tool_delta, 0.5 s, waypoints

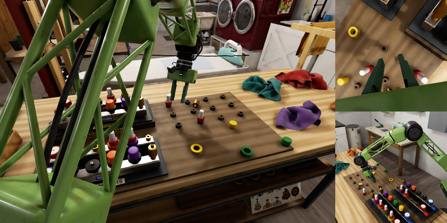R 38 399 621, -18 91 -38, -91 0 42, 36. Base. Camera 1367, 0 59 81, 100 0 0

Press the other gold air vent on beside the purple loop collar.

R367454484504491490500
